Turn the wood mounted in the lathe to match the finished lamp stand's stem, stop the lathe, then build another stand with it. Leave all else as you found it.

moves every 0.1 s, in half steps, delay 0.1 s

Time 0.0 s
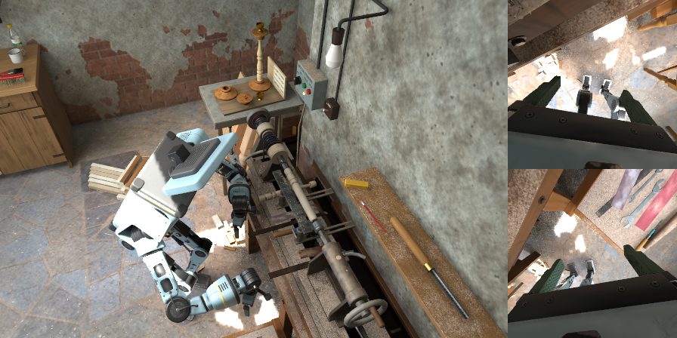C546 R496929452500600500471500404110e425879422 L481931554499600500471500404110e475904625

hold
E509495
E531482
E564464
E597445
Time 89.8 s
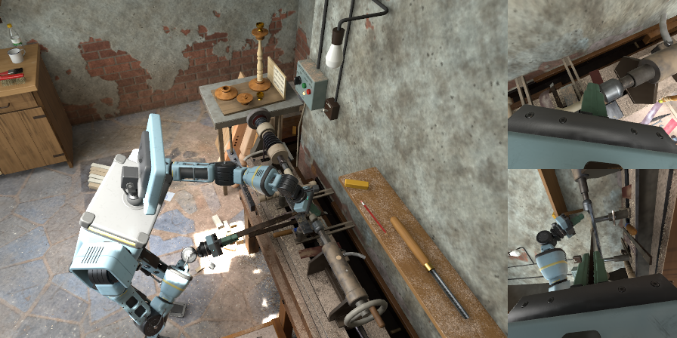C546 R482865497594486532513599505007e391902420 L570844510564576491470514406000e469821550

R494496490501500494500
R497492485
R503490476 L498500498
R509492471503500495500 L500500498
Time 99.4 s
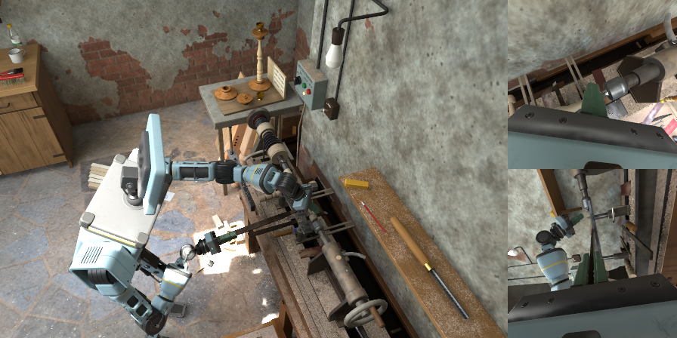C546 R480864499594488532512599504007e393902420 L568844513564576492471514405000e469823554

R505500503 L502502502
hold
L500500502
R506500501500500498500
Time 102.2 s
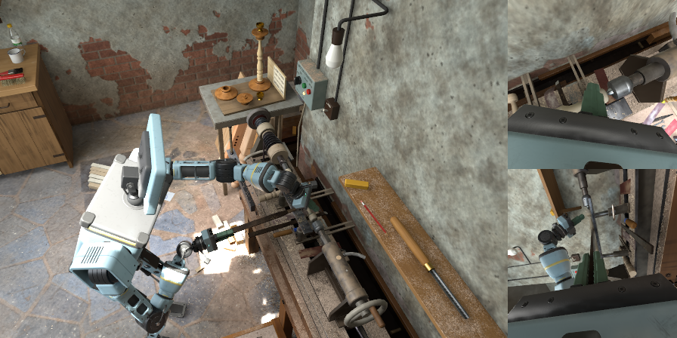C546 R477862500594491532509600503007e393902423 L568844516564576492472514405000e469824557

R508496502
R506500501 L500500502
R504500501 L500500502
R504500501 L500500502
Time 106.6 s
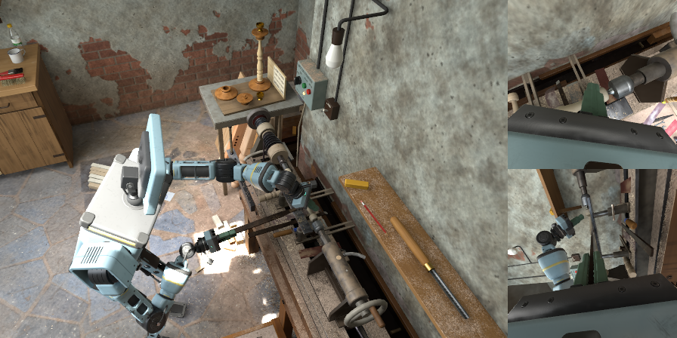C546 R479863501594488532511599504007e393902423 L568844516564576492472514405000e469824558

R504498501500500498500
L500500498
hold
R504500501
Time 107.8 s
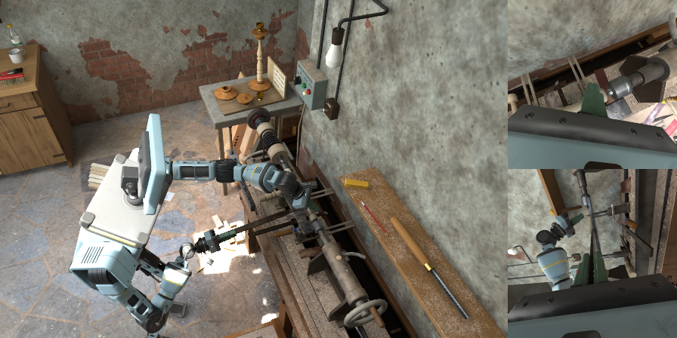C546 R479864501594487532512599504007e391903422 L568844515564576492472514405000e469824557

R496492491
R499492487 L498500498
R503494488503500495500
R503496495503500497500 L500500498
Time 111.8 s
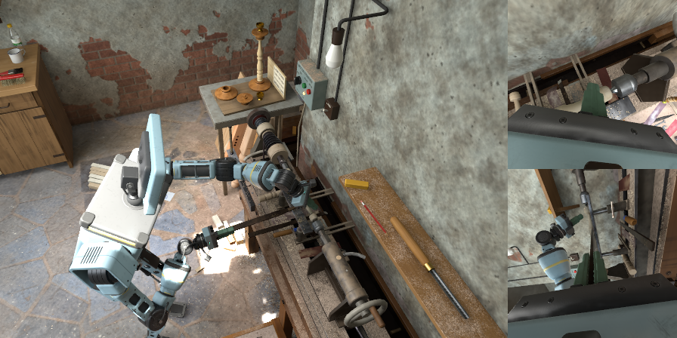C546 R477861503594491533508600503007e394902424 L567844518564576493472514405000e469825560

R504498501500500498500
hold
R504500501
hold
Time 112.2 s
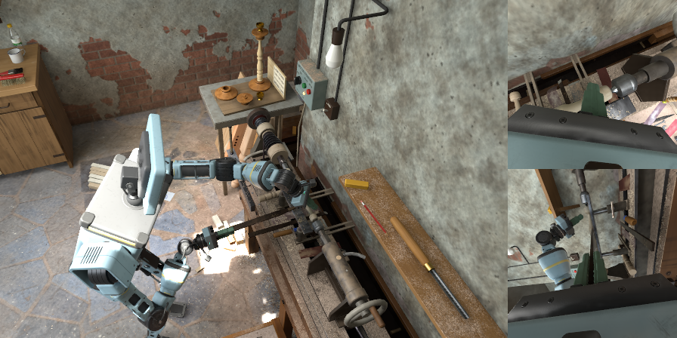C546 R478862503594491533508600503007e394902424 L567844518564576493472514405000e469825560

hold
hold
R504500501
hold
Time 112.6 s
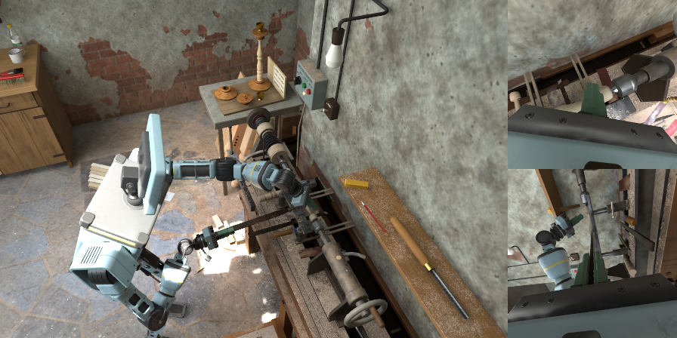C546 R478862503594491533508600503007e394902424 L567844518564576493472514405000e469825560

hold
hold
R504502501 L502502502
R504502501501500496500 L499502504
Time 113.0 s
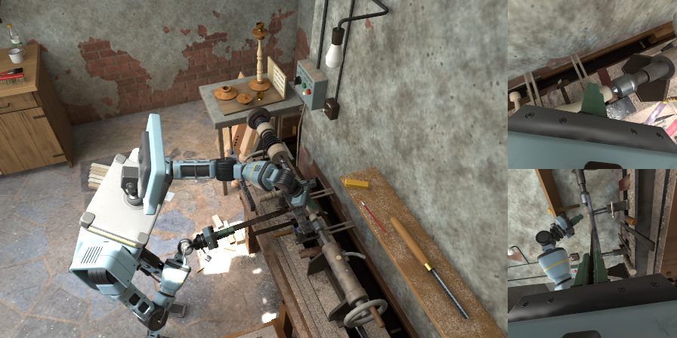C546 R478862503594491533508600503007e394902425 L567844518564576493472514405000e469825560

R504502501 L499500504
L499500504e501492506
L501500504500498500500
L501500506
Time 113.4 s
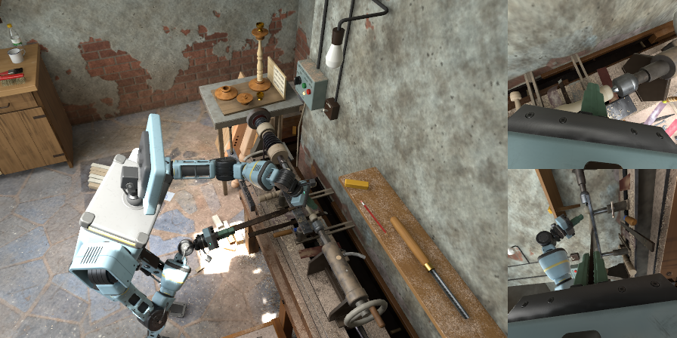C546 R478862503594490533509600504007e394902424 L567844519564576493473514405000e469824561

hold
L500500502
R504502501 L499500504
hold
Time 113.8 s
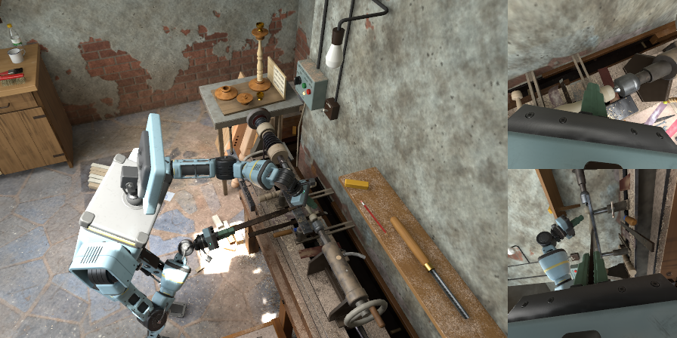C546 R478862503594490533509600504007e393902424 L567844520564576493473514405000e469824562

L499500504
L501502504
R502498502500500498500 L501502504
L499500504
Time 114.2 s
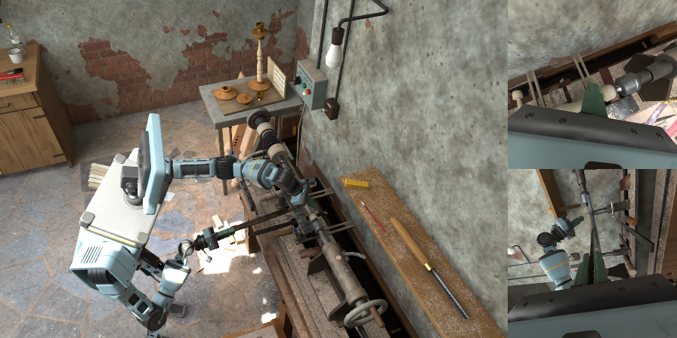C546 R478862503594490533509600504007e393902424 L566844520564576493473514405000e469825563

R494496499 L499502506
R488488497500500500500 L499500504
R485486501 L499500504
R488488506501500496500
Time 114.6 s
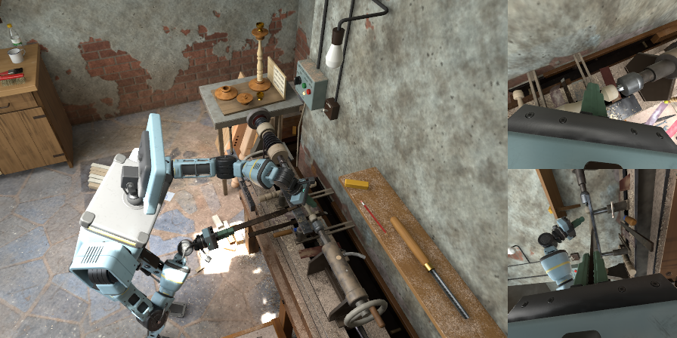C546 R477862503594491533509600503007e393902425 L566844521564576493473514405000e469825564

R493490511 L497500503500498500500
R495492511 L497500503
R498494508502500498500 L499500504
R503496503500500500500e514498501 L499498504
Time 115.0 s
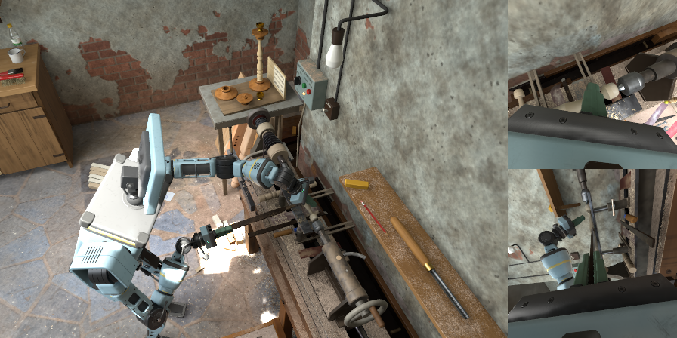C546 R475861505594491533508600503007e392902427 L566844522564576494474514404000e469825565

R506496501e515496497
R506500501e506498501
R506500501502500498500e502500502
R506500501e502500502
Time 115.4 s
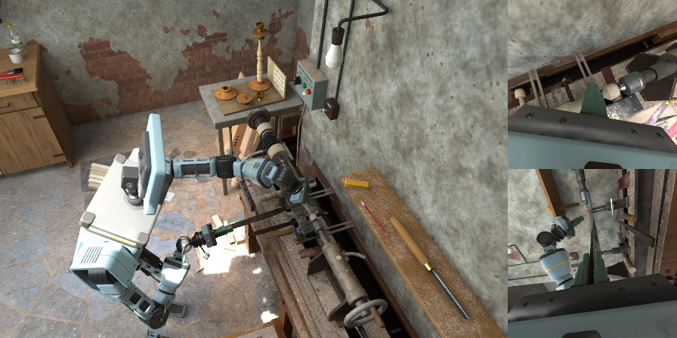C546 R476861506594492533508600502007e395902427 L566844522564576494474514404000e469826565

R504500501500500498500e500498502
Re500500502
hold
hold
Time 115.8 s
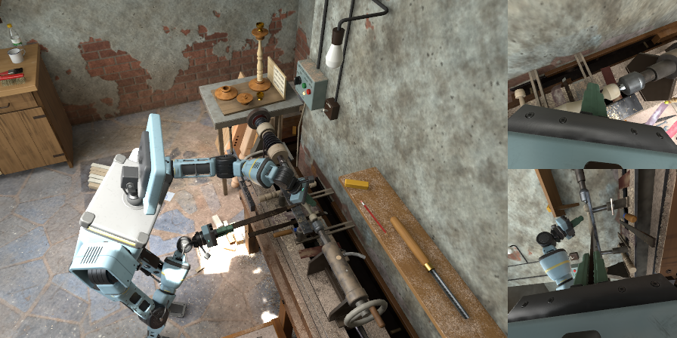C546 R477861506594492533508600503007e395902427 L566844522564576494474514404000e469826565

hold
hold
hold
hold
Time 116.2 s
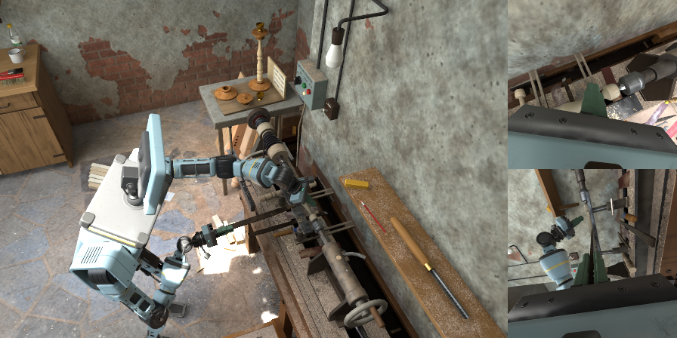C546 R477861506594492533508600503007e395902427 L566844522564576494474514404000e469825565

R504500501500500498500
L500502502
R504502501 L499502504
R504500501500500498500 L499500504
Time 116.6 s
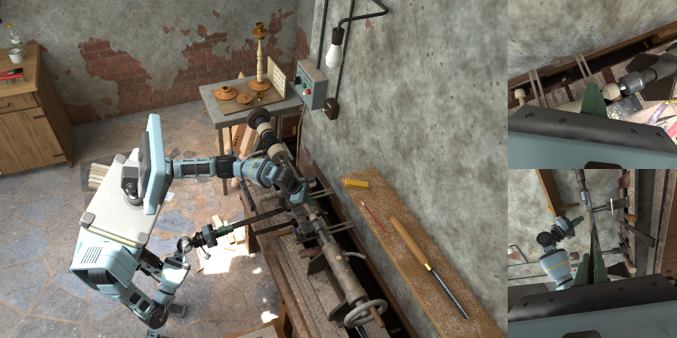C546 R477861506594491533508600503007e395902427 L566844523564576494474514404000e469826566

L501500504
R502498500 L501500504
R496496499 L499500504
R492496498 L499500504
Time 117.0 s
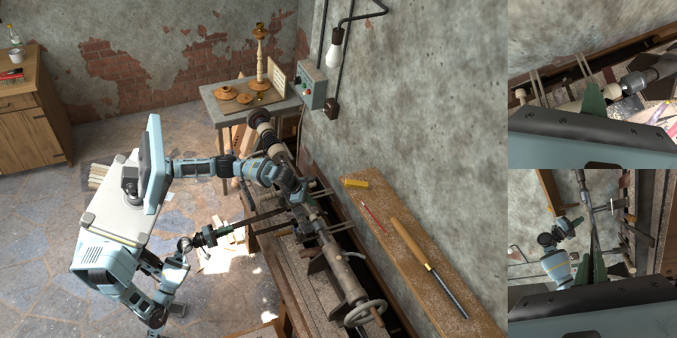C546 R477861506594491533508600503007e394902426 L566844523564576494474514404000e469826566

R489492504501500496500 L499500504
R490490508
R491490512 L498500502500498500500
R495492511 L497500503
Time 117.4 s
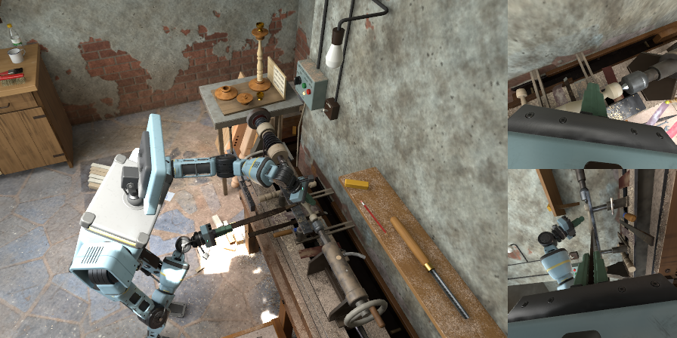C546 R475861507594492533508600502007e393903428 L566844524564576494474514404000e468826567

R500494508503500497500 L499500504
R503496503502500498500 L499498504
R506498501500500500500
R506498501 L498500502
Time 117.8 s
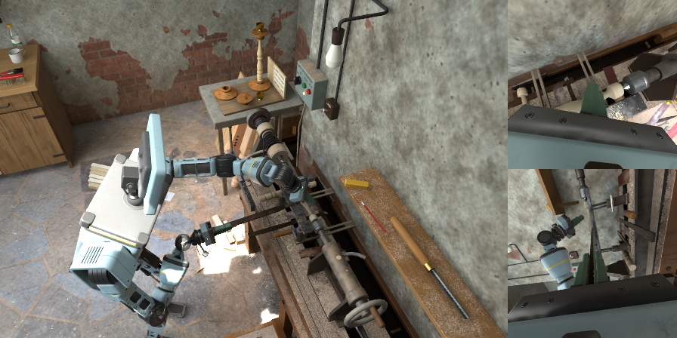C546 R475861508594492533507600503007e394903429 L565844525564576494475514404000e468826567

R506498501 L498500502
R506500501 L500500502
hold
R504502501
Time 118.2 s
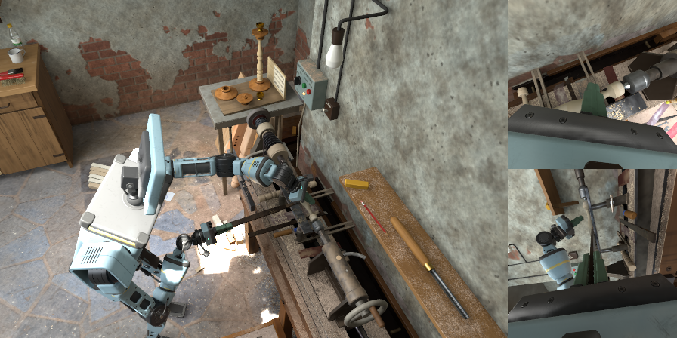C546 R475860508594493533507600503007e394902430 L565844525564576494475514404000e468826568

hold
R504500501500500498500
hold
hold
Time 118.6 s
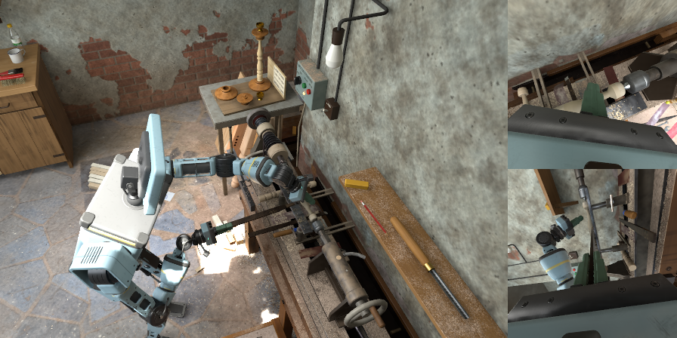C546 R476861508594492533508600503007e394903429 L565844525564576494475514404000e468826568

hold
hold
hold
hold
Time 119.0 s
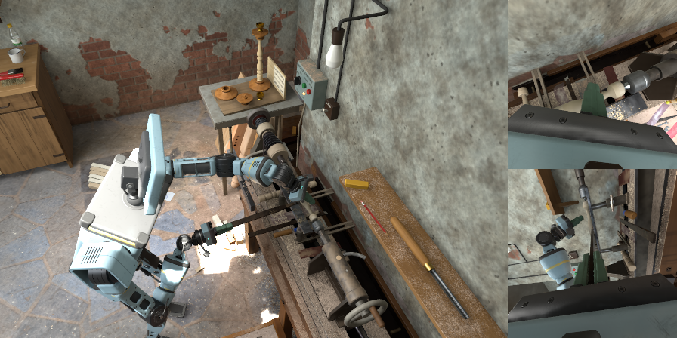C546 R476861508594492533507600503007e394902429 L565844525564576494475514404000e468826568

hold
hold
R506500501 L500500502
hold
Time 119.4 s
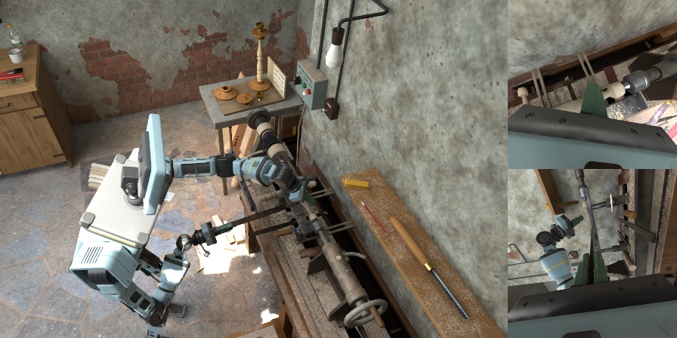C546 R476861508594492533507600503007e394902429 L565844525564576494475514404000e468826568

hold
R504500501
R504500501500502498500
L500500502
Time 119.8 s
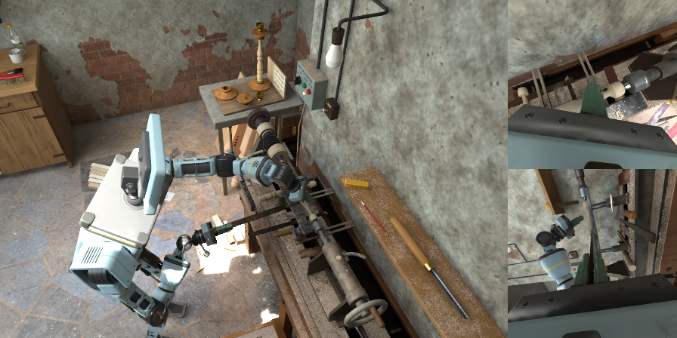C546 R476861508594492533508600503007e394903429 L565844525564576494475514404000e468826568

hold
R504500501
R502500500500500498500
R498496498 L502500502
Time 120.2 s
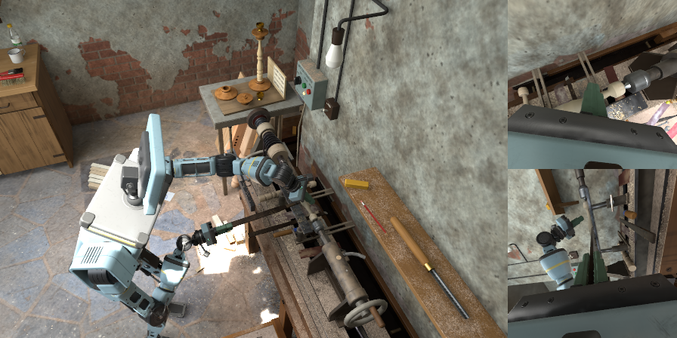C546 R476861509594491533508600503007e393903429 L565844526564576494475514404000e468826568

R492492498
R489490502 L500500502
R490490506503500495500
R491492510
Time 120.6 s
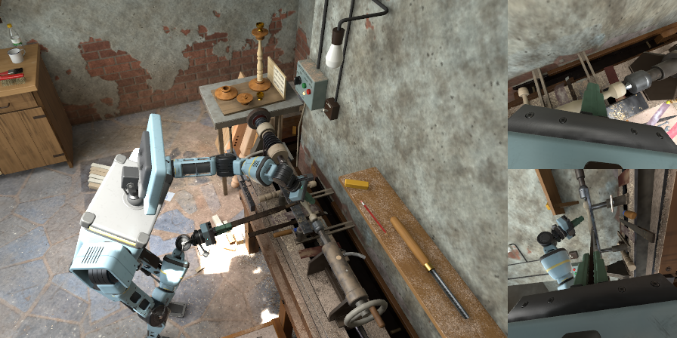C546 R474861509594492533507600502007e393903430 L565844526564576494475514404000e468827569

R495494511e505496505
R499496506500500498500e510494502 L500500502
R503496503500500500500e508496502
R506498501e505498505
